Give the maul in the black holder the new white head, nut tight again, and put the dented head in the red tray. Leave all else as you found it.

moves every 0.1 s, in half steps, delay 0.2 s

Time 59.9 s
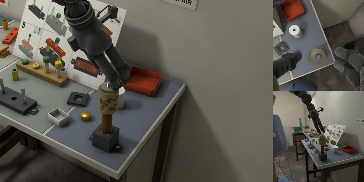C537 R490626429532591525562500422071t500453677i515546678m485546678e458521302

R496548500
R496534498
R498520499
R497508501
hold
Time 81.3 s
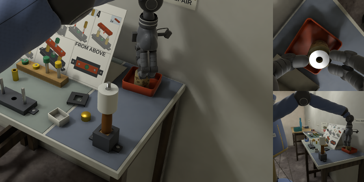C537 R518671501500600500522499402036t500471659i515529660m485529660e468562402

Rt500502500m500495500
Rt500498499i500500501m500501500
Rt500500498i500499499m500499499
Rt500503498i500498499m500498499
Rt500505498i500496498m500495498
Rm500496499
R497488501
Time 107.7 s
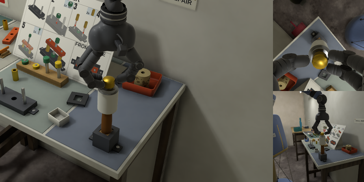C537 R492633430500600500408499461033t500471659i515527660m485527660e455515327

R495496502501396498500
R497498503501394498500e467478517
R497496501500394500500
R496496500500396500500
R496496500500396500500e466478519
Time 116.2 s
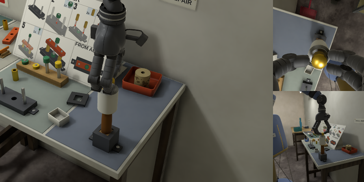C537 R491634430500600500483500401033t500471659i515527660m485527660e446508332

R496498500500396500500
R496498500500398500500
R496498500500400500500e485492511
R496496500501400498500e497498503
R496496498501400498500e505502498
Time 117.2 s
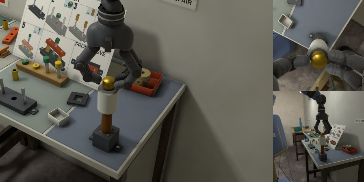C537 R491634430500600500600500500033t500471659i515527660m485527660e435502337

hold
R497496501500504500500t500505500i500495500m500495500
R497496501500506500500e520512493
R497498501500512500500t500505500i500495500m500495500e537522485
R499500502500524500500t500503500i500495500m500495500e553532477
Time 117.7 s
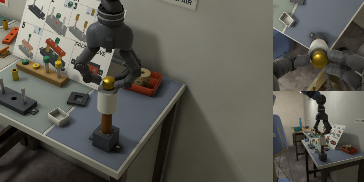C537 R491634430500600500600500501029t500474659i515525660m485525660e436502336

R499500502500556500500t500505496i500495497m500495497e573548470
R497500503500586500500t500512492i500490494m500490494
R497500501500602500500t500517489i500486492m500486492
R497498503498606499500t500516491
R496498505500606500500t500517491i500485493m500485493
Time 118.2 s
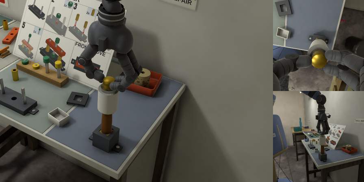C537 R491634430500600501590500456023t500477657i515521659m485521660e448510329

R498498504500604500500t500516492
R499498502500604500500i500486494m500486494e534530492
R499498502500606500500t500515493
R497498501502606501500t500514493i500487494m500487494e532528491
R499500502502606501500t500513493
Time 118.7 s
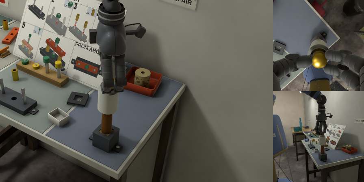C537 R491634430500600500516500401022t500477658i515522660m485521660e457517327

R499500502500604500500t500512494i500488494m500488494
R497500501500604500500e529530493
R498500499501606498500i500488495
R498500499501604498500m500488495e525528491
R498500499502602501500t500511495i500489495
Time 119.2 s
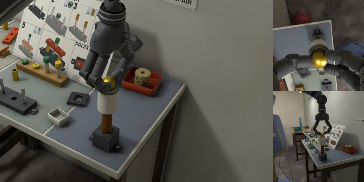C537 R492634430500600500429499429022t500477658i515522660m485521660e464524325

R498500499502600501500e525526493
R498500499500602500500
R497500501499600497500
R498500499501600498500e519524497
R496500498501600498500
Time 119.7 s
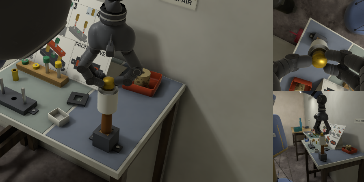C537 R492634430499600500401499514022t500477658i515521660m485521660e470530323

R496500498500602500500e519522497
R496500500500602500500
R496500500500598500500e517520501
R496500500498594499500e511514500
R496500500498594499500e494492504
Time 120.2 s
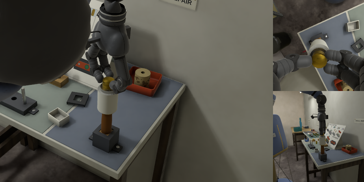C537 R492634429500600501450499587022t500477658i515521660m485521660e475535321

R496500500500596500500e493492501
R494500500500600500500
R496500500500598500500e515520500
R496500500498594499500e498498506
R495500502498580499500e489486506
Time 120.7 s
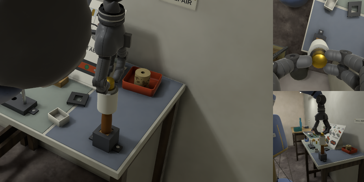C537 R491634429500600501534499594022t500477658i515521660m485521660e475536321

R495500502500546500500
hold
hold
hold
R496500500498496499500t500507497i500493497m500492497e493490506
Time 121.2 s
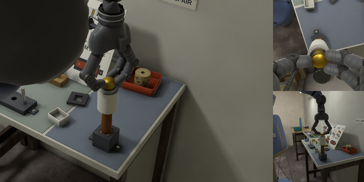C537 R491634429500600501572499569022t500477658i515521660m485521660e474535321

R496500500498494499500t500502499i500498499m500498499e484480506
R496500500500486500500t500499500i500501500m500501500e480474507
R497500501499476502500t500498500i500502500m500503500
R498498499500446500500t500496500i500504500m500504500e486484503
R499498502500416500500t500496500i500504500m500504500
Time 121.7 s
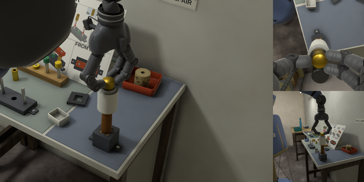C537 R491634429500600500567500574024t500476658i515523660m485522660e471531322

R497496501500400500500e481480503
R497496501500400500500m500502500
R498496499498402499500
R500498500498406499500
R499498502500408500500
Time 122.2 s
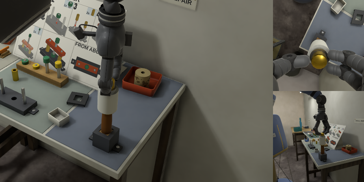C537 R491634429499600500497500600033t500471658i515527660m485526660e467526323

R499498502500408500500
R497496501500404500500
R497496503500400500500e482480508
R497496503500396500500
R499496502501394498500e475476509
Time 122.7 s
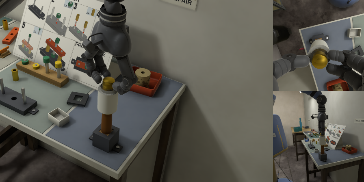C537 R492634429499600500423500563033t500471658i515527660m485527660e463523324

R499498502501394498500
R497496501500396500500e473478513
R497498503500396500500
R497496503500396500500e470476516
R497498503500394500500
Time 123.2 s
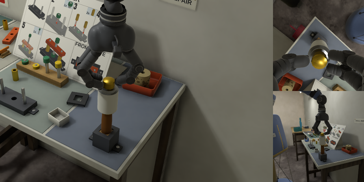C537 R492634430499600500403499474033t500471658i515527660m485527660e456516327

R496496500501394498500
R496498500501396498500e470476516
R497496501501396498500
R497496503498394499500
R496498500498394499500e467480521
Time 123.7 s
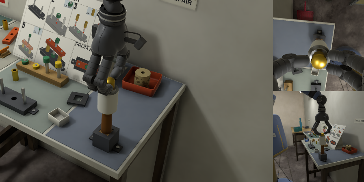C537 R492634430500600500464500407033t500471658i515527660m485527660e447509331

R496498500500396500500
R496496498500398500500e466480519
R496496498500398500500
R496496500500400500500e487492510
R496498500500400500500e503502499
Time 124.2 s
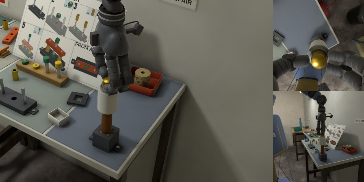C537 R491634430500600500555500416033t500471658i515527660m485527660e438503336

R498498499500400500500e508504497
R498498499500400500500e505504498
R496496500500418500500e504504500
R496496500500456500500
hold
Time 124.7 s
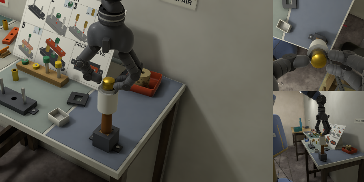C537 R491634430500600500600500490033t500471658i515527660m485527660e436502337

hold
hold
Rt500506501i500495500m500495500e514508497
R497498501500504500500e525514491
R497498501500512500500t500505500i500495500m500495500e537520485
R497500501500524500500t500498500i500495500m500495500e550530478
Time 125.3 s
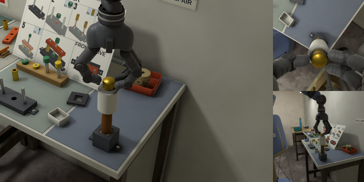C537 R491634430500600500600500502031t500472658i515526660m485526660e436502336

R499500502500556500500t500505496i500495497m500495497e571548469
R499500502498586499500t500513493i500490495m500490495
R497500501498602499500t500518490i500487493m500487493
R494498504500606500500i500488494m500488494
R496498505500606500500t500517492i500486494m500486494
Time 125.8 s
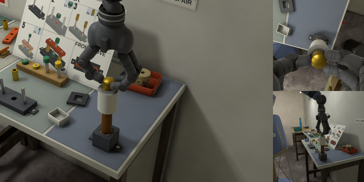C537 R491634430500600500593500464022t500476658i515520659m485520659e448510330

R499498502500604500500i500487494
R499498502500604500500t500514493m500487494
R499500502500606500500t500513494i500488494m500488494e532528491
R499500502500606500500t500512495i500489495m500489495
R497500501500606500500t500511495
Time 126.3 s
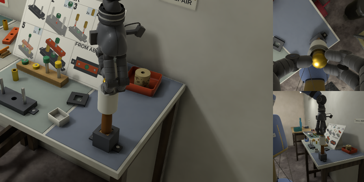C537 R491634430500600500526500403021t500477658i515521660m485521660e458517327

R497500501503606499500i500490495e531530489
R500500500503604499500m500490495
R498500499500604500500t500510495
R497500501500604500500e526526495
R497500501500602500500
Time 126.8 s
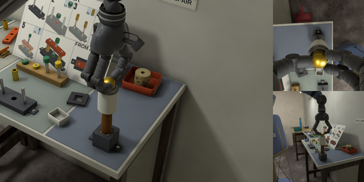C537 R492634430500600500436500423022t500477658i515521660m485521660e464524324

R498500499501600498500
R498500499500600500500e522526494
R498500499500602500500
R497500501500602500500e519522497
R497500501501600498500
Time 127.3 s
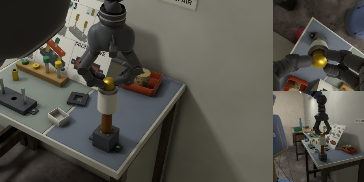C537 R492634430499600500400499504022t500477658i515521660m485521660e470530323

R496500498499600497500
R496500498500600500500e518522499
R496500500500598500500
R496500500500596500500e511514500
R496500500498594499500e494494504
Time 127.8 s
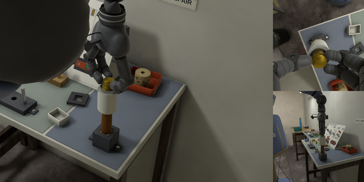C537 R492634429500600500442500581022t500477658i515521660m485521660e475535321

R496500500498596499500e494492504
R496500500500598500500
R497500501500598500500e513518499
R497500501500596500500e506506502
R495500502498580499500e489486506
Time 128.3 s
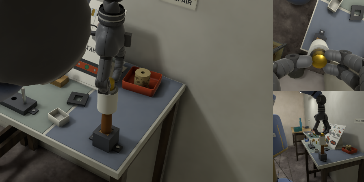C537 R491634429500600500516500599022t500477658i515521660m485521660e476537321

R495500502498544499500
R496500500500514500500
hold
hold
R497498501498496499500t500507497i500493497m500493497e491488505
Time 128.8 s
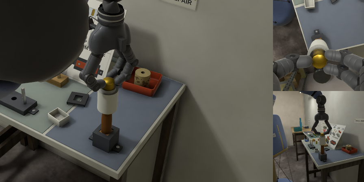C537 R491634430500600500572500570022t500477658i515521660m485521660e475535321

R497498503498494499500t500502499i500498499m500498499e484478506
R495498502500488500500t500499500i500501500m500501500e478474506
R497500501500476500500t500498500i500503500m500503500
R498498499500444500500t500497500i500504500m500504500e486484503
R498498499500414500500t500496500i500504500m500504500
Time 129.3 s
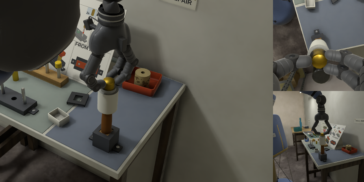C537 R491634430500600500570500571023t500476658i515521660m485521660e471532322

R498496499500400500500e483478504
R498498499498398499500i500502500m500502500
R499496502498402499500
R499498502500406500500
R499496502500408500500
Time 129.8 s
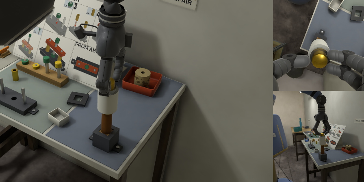C537 R491634429500600500505500600032t500472658i515526660m485526660e467526323

R497498501500404500500
R497496503500400500500t500500501
R499498502500398500500e479482509
R499496502500398500500
R497496501501398498500e474476511
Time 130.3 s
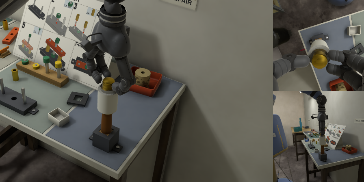C537 R492634429499600500427500568033t500471658i515527660m485527660e463523324

R497496503501396498500
R497498503500396500500
R497498501500398500500e474478515
R499496502500396500500
R497496503501394498500
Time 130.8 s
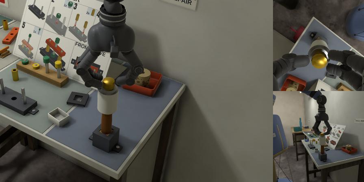C537 R492634430499600500402499482033t500471659i515527660m485527660e456516327

R497498503501394498500e469478517
R496498500500392500500
R495496502498392499500
R496496500500392500500e466476519
R496498500500392500500
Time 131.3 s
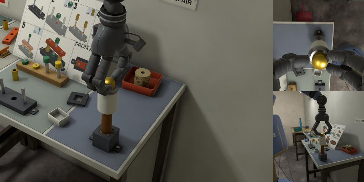C537 R492634430499600500458500409033t500471659i515527660m485527660e447509331

R496496500500394500500
R496498500501396498500
R496496500501400498500
R496496498500402500500e488494508
R498496499500404500500e504502502
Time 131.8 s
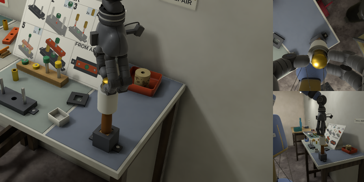C537 R491634430500600500550500413033t500471659i515527660m485527660e438503336

R498498499500404500500e508504497
R496498498500402500500e506504500
R496496500500420500500e506504500
R497496501500456500500
hold
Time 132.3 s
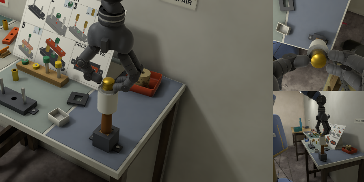C537 R491634430500600500599500484033t500471659i515527660m485527660e436502337

hold
hold
R497498501500504500500t500505500i500495500m500495500e514508497
R497498501500506500500e524514490
R497498501498512499500t500505500i500495500m500495500e535522484
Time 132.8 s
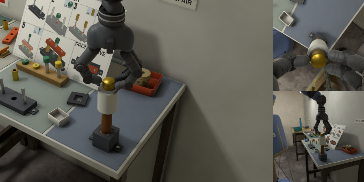C537 R491634430500600500600500503033t500471659i515527660m485527660e436502337

R497498503498524499500t500498500i500495500m500495500e550532478
R497500503500556500500t500501498i500497499m500497499e590560460
R497500503500588500500t500509494i500493496m500492496e623592449
R497500501500602500500t500517491i500489494m500488493e609592461
R497500501500604500500t500518490i500487493m500486492
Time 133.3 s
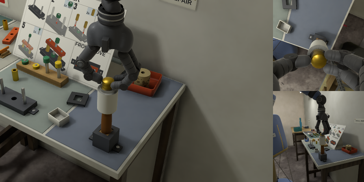C537 R491634430500600500596500473024t500474658i515520660m485521660e447509331

R494498504500604500500t500519491i500486493m500484492
R494498504500604500500
R498498504500600500500t500518491e526526500
R499500502500594500500t500517491e514514502
R497500501500592500500t500516492i500486493m500484492e510510502
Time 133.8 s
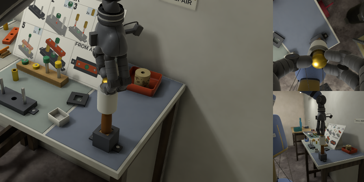C537 R491634430500600500536500407021t500477658i515520660m485521660e464524324

R497500501500596500500t500515492m500485492
R499500502502586501500t500514493i500487494m500485493e521522496
R499500502502550501500
hold
Ri500488494
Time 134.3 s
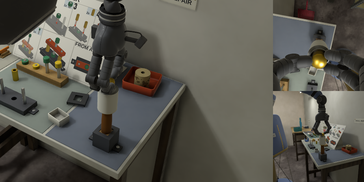C537 R492634430500600500458500409022t500477658i515520660m485521660e468527324

hold
R497500501500514500500
R497500501500552500500
R498500499501586498500e520524493
R500500500501600498500
R500500500501602498500e522526494
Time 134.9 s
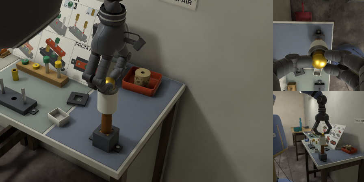C537 R492634430499600499443499418022t500477658i515520660m485521660e469529324

R499500502503602499500
R497500501500602500500e519524495
R497500501500602500500
R497502503500602500500t500513494m500484491e518522499
R497502503501598498500i500492496
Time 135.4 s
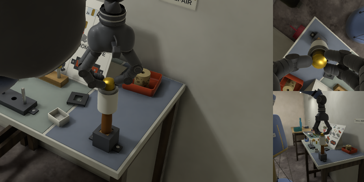C537 R492634429500600500400500494022t500477658i515520660m485522661e474534322

R497500503500588500500e496494500
R498500504500554500500i500498499m500482491
R498498504t500511495i500501500e491488501
R501498503500504500500i500502501
Rm500482491
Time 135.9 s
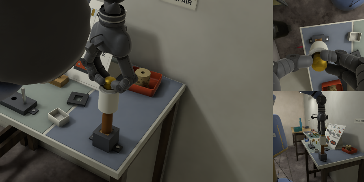C537 R492634429500600500422500562018t500478658i515512656m485524661e474535322

R499498502500508500500t500510496i500503502m500483492e498498499
R499500502500532500500t500509496i500504502m500484492e481478503
R499500502500552500500m500483491e467462506
R500498504500540500500i500504503m500483492
Rt500508496i500502502m500482491
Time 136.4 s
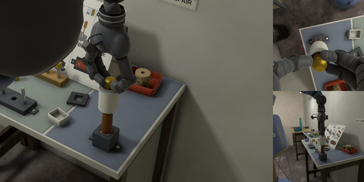C537 R491634429500600500430500571018t500478658i515512657m485525661e472532322

Rt500509496
Rt500511496i500499501m500481491
R499500502t500508497m500486494
R499500502501496498500t500502499i500500501m500496498
R499500502501494498500t500499500i500501500m500501500
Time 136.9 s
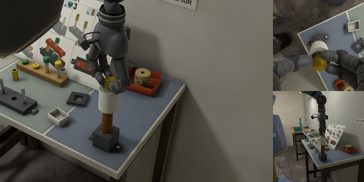C537 R491634429499600500443500582019t500478658i515514658m485524661e469529323

R500498500500494500500t500498500i500503500m500502500
R500494500t500497500i500504500m500503500e498496499
R499486502t500495500i500506501m500504500e494492500
R497472503t500489501i500518501m500511502e490490498
R494452500i500520501m500508500e483484495
